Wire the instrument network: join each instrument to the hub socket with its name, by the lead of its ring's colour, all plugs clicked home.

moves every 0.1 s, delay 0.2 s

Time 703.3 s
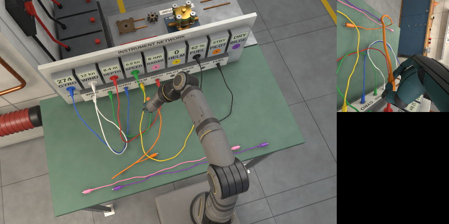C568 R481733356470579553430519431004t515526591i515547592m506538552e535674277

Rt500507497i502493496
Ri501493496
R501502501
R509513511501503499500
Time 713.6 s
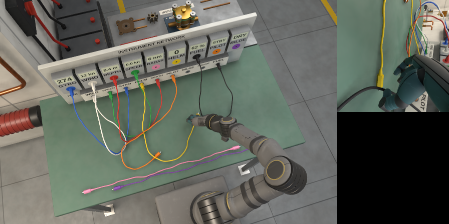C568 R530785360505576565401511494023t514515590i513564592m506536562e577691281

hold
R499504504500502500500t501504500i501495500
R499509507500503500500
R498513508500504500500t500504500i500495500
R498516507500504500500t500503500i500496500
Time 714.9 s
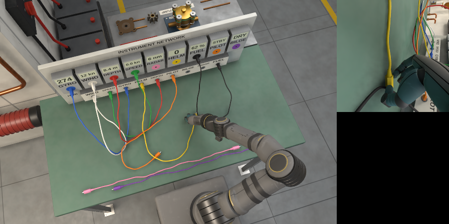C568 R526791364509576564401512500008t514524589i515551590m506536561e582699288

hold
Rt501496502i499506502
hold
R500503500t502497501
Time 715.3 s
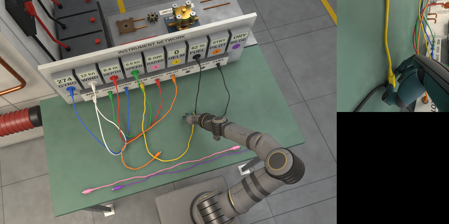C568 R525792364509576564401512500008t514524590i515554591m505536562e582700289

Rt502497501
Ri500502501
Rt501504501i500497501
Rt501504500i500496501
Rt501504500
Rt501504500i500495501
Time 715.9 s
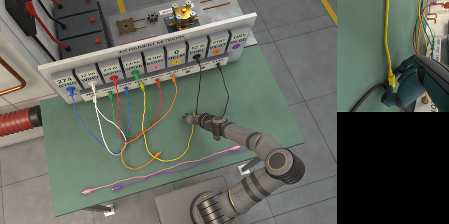C568 R525792364509576564401511500011t514522590i515555591m505536562e582700289

Ri500495500
hold
Rt501500500i500499500
Rt502509495i502491495m500500499
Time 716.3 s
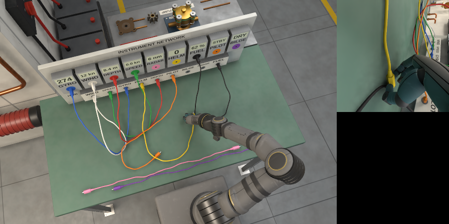C568 R525792364509576564401511500005t513525591i515550592m505536562e582700289

Rt504519489i504482488m500500497
Rt505525483i506477482
Rt505525483m500500497
Rt505526483m500500497
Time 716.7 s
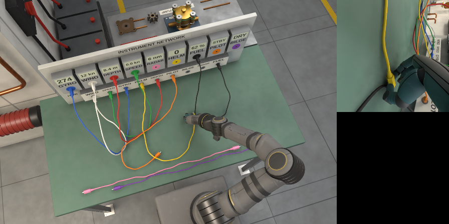C568 R525792364509576564401511500004t513526590i516548591m505536561e582700289

hold
Rt505525483i505478483m500500497
Rt505523485i505479485
Rt504520487i504481487m500500497
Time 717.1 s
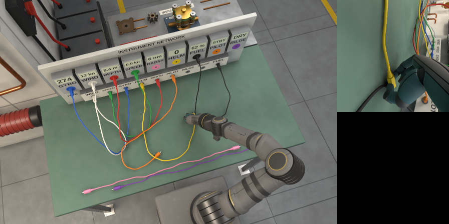C568 R525792364509576564401512500003t513527591i515548591m506536557e582700289

Rt503518490i503484490
R500500501t503516491i503485491
R500496500499500498500t503514493i503487493m500501499
R500487500498500496500t503513493i502487493m500501499
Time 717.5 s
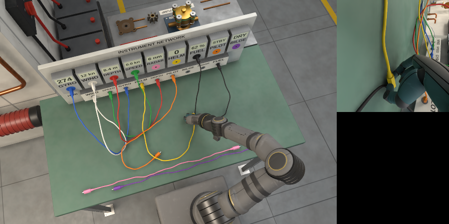C568 R525792364509576564401511500003t513527591i516548592m506536554e582700289

R499475499496500494500t502511495i502490495e460459493
R497461499494499491500t501507497i501493497m500501499e436444486
R493450498492499488500t501506498i500495498e416441478
R488442499490499486500t502505498m500500501
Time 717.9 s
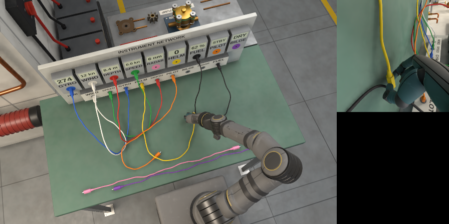C568 R525788364511577563401515500003t514526591i516547592m506537553e576693288

R484438499490498485500t501506497i501495497
R479436502490497486500i501494497
R475438504490496486500t501507497
R470443509491495488500t501509496i501492496
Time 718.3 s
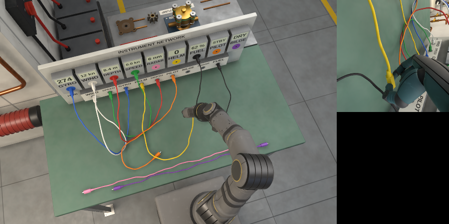C568 R522771363522581555404529495004t514526591i515547593m506538553e548676281

R466450515494493491500t502511495i502491495m500500499
R467464525500490498500i502490494
R471479535505487505500
R482496546507487509500
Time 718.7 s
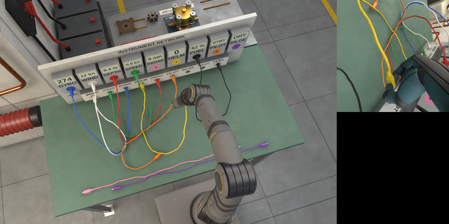C568 R513750366530582548410541486004t514526591i515547593m506537554e539674278

R493507552508490510500
R502512551506494507500
R506512544
R506510532
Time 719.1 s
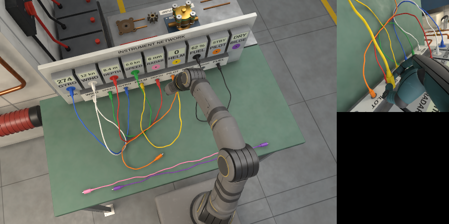C568 R505746379517581556410536476004t514526591i515547592m506537553e544679290

R504507521
R502504511t501509496i502492496
Rt501507497i501494497
Rt501506497i501495497
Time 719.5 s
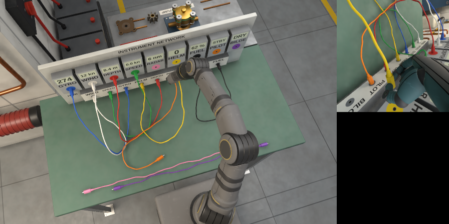C568 R506749392513580559410534474004t514526591i515547592m506537553e546686300

R500501501m500500501
hold
hold
Rt501507497i501494497
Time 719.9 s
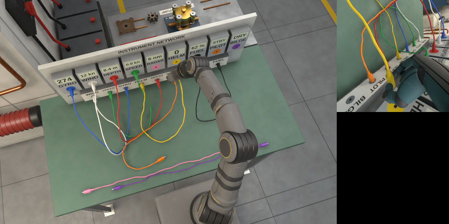C568 R507749393514579559410534475004t514526591i516547592m506537553e546687301

R501500502501499500500
R503498507501498500500i500493497m500500499
R504497513501496500500
R504496517501495501500
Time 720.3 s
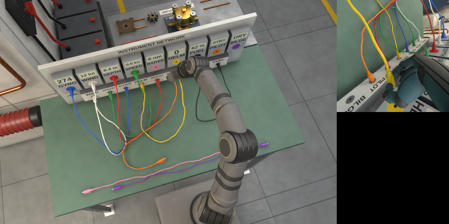C568 R507749393513579559410534474004t514526591i517547592m506537554e546687301

R503497518501495501500
R501498516501496500500
R500500512501497500500i501494497
Rt501506497m500500501
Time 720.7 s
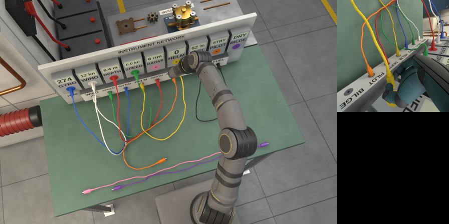C568 R508748398510579561411534471004t514526591i515547593m506537553e547690305

R500501503
hold
Ri501495497m500500501
hold
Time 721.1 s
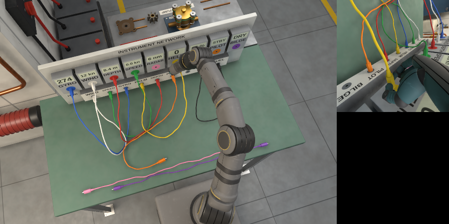C568 R508747401508578562411534468004t515526591i515547593m506537554e547693308

hold
R499501501t500507497i501494497
R499501503i501493497m500500499
R498501505
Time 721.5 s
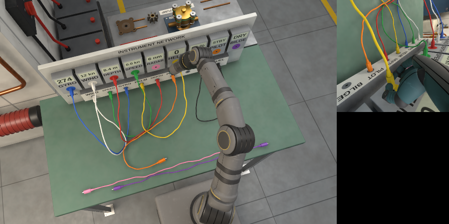C568 R508747401508578562411534468004t515526591i515547592m506537554e547693308

R498501506
R499501505t501507497
R499501505
hold
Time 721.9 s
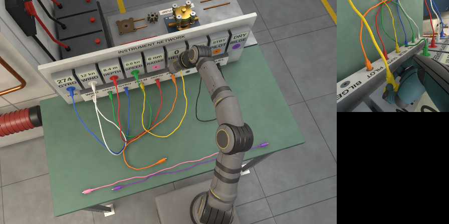C568 R507747403508578562411534468004t514526591i515547593m506537553e546694309

Rt501508497
Ri501492496
Rt500510496i502491495
hold
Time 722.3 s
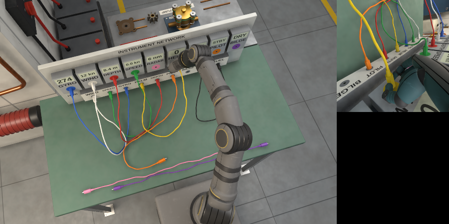C568 R507747403508578562412534468004t515526591i515547593m506537553e545695310

Rt500511495i502490494m500501499
R500501502t501517492i503485490m500501500
R501501504t503524484i505478482m500500501
R501500506t503527481i506476479m500500501
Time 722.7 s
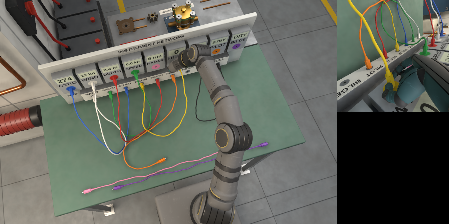C568 R507747403508578562412534468004t515526591i516547593m506538553e545695310

R500500508i506476478
R499500509m500500499
R500500509t503527480
R500500509
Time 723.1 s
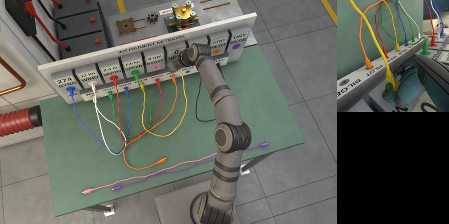C568 R507747404508578561412534468003t515527591i516548592m506538554e545696311

R500500510
hold
hold
hold
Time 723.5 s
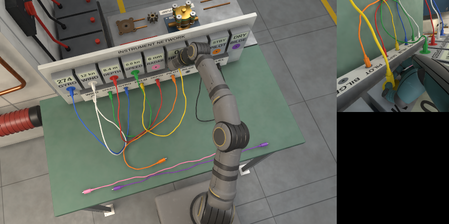C568 R506747405508579561412534468003t516527591i516548592m506538553e544697312

R502500505t501523485i504479484
R503500503t500510495i501490495
R503500501t500499500i500500501
Rt500498500i500501500
R503499500t500497500i501501500
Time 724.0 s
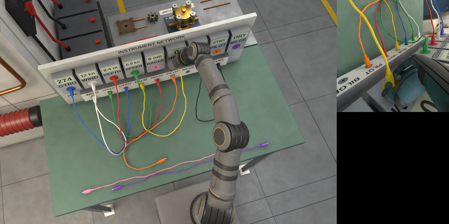C568 R506747405508578562412534468003t517527591i515548593m506538553e544697312

R502499499t500497500i501501499
R501497499t500495500i500505499m500500501
R499493498t499493500i499508497m500499504
R496487496t498496499i499508497m500500505
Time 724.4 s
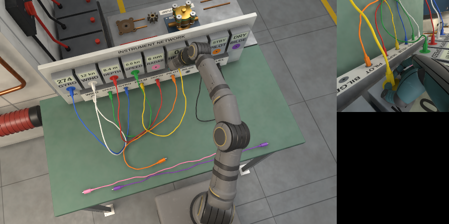C568 R507747405508578562412534468007t517525591i516552594m506538553e545697311

R494483494i499504499m500500505
R494482494i499500500m500500505
R495484495t499501500m500499504
R497489497m500499503
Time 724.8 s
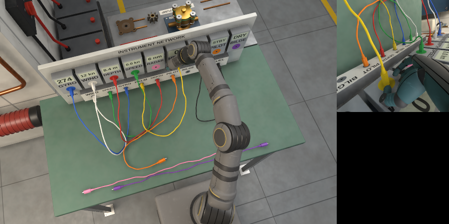C568 R506743404508578562411534469016t515520590i515560591m506537557e544695310

hold
Rm500500501
hold
hold
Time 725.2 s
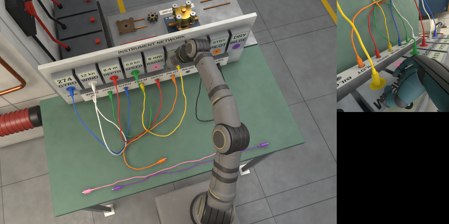C568 R505738403508578562411534469014t514521590i514558591m506536562e543694309

R502499497502501502500t499495500i499505500
R506496492503504505500
R517493484506507509500
R529492478507510512500i500501500
R543494473508512513500
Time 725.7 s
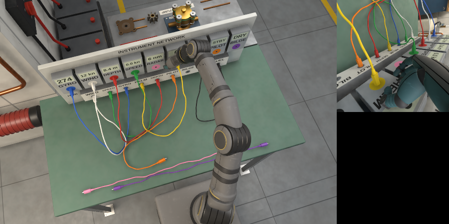C568 R505738402508577563410533470019t514518590i514561591m506536562e544692307

R553497470508514514500e529475447
R560500470507515513500
R564502470506516513500
R565504471504517512500
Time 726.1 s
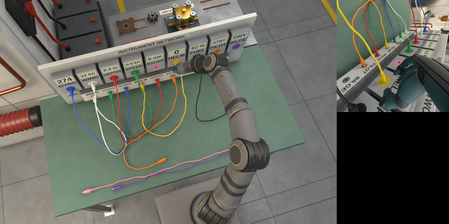C568 R517735394505572569404521485021t513516590i514563591m506536562e553683292

R565505472503518511500
R565506473502519509500
R565507473502519508500
R565509472501519507500
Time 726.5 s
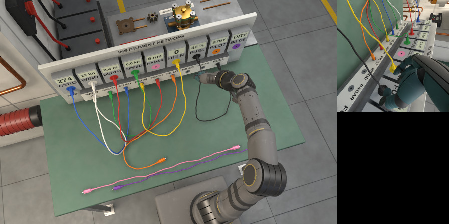C568 R538735384509569572400508504021t513516591i514563591m506536562e559678277

R564511472501520506500
R563513472500520505500
R562515473499521503500
R561518473499520502500
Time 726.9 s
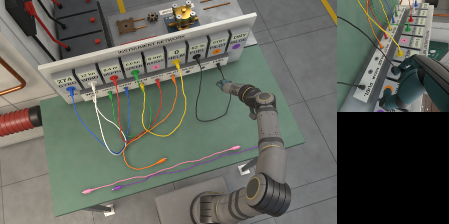C568 R560738375518568571404499526021t513516591i514563591m506536562e559676267

R560521473498520500500
R558527473498519499500
R556533474498519498500
R548542477498517498500e536519481
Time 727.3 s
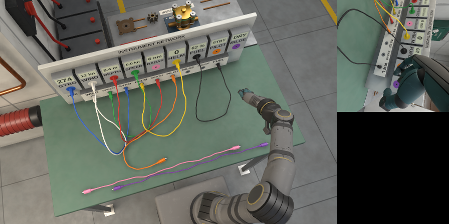C568 R581743366532570564412496548021t513516591i514563591m506536562e559676261

R539548480499515498500e547529475
R525545487499511498500e547533476
R513536493499508498500e536529482
R504522498
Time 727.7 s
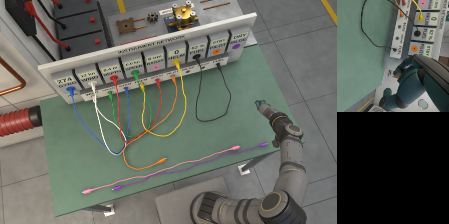C568 R598756357545570555424498565021t513516591i514563591m506536562e570681255

hold
hold
hold
hold
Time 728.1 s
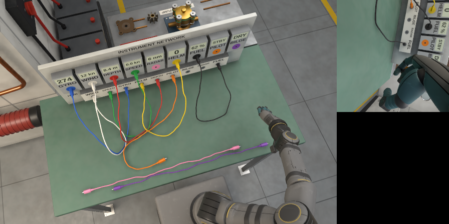C568 R602765355550570551428500570021t513516591i514563591m506536562e579689251

B500504500
B501517500
B501533500
B502544500
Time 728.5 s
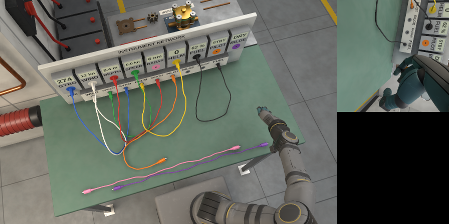C568 R601765355550570551428500570021t513516591i514563591m506536562e579689251

B502544500
B502534500
B501518500
hold
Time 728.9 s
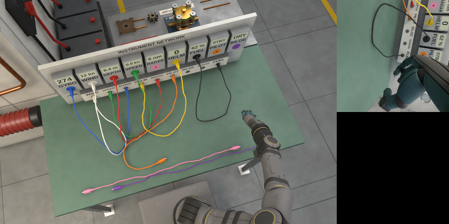C568 R584765351550570551428500570021t513516591i514563591m506536562e563689247

hold
hold
hold
R502502498497502501500
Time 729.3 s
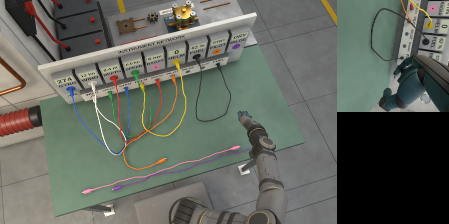C568 R582765350550570551428500570021t513516591i514563591m506536562e559689246

R505502495493504501500
R507503491489507502500e474477522
R509504488485510502500e466474529
R510505485484512502500e462476532
